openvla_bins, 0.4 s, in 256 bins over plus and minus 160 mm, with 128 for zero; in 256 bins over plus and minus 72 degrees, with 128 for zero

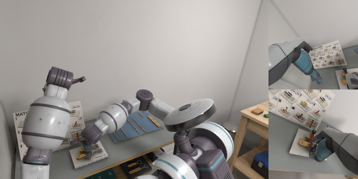R -278 393 1107, -4 92 38, -25 -38 89, 20, tips 22 37 153, 34 77 155, 9 78 154. L -382 70 895, -14 79 60, 70 51 -51, 119, tips 22 14 152, 30 -130 154, 6 -130 154. Base. Camera 884, 3 -92 -40

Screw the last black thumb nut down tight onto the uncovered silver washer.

128 128 128 127 171 147 11 128 128 128 128 128 128 128 128 128 128 128 128 128 128 128 255 128 128 128 128 128 128 128 128 128 128 128 128
